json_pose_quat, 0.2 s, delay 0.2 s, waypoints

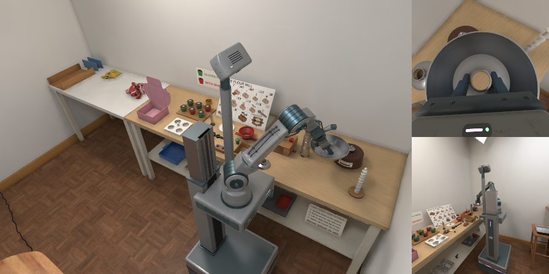R 345 521 955, 43 36 -83, 65 -76 0, 50. Base. Camera 560 -749 2069, -51 58 -64, 80 59 -10
{"arm": {"position": [0.345, 0.521, 0.955], "rotation": [0.103, -0.898, -0.329, -0.274], "gripper": 0.050}, "base": [0.000, 0.000, 0.000]}

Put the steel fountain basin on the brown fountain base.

{"arm": {"position": [0.392, 0.600, 0.970], "rotation": [0.106, -0.894, -0.336, -0.276], "gripper": 0.040}}
